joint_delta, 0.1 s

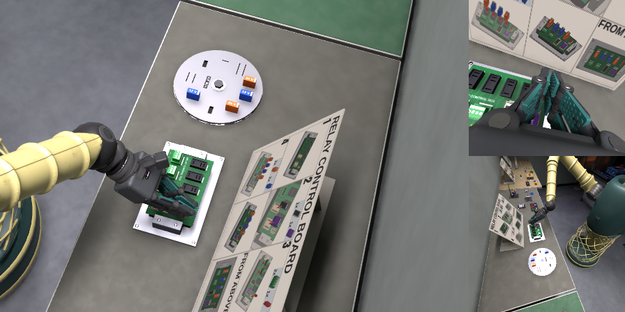R joints 140 39 27 127 47 54 115, 753 -272 76, 73 -19 -65, -24 -97 0, 4. Torso joints 532. Camera 765 -838 1296, 6 49 -87, 100 2 8

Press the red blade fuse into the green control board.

R498499500500499501500496
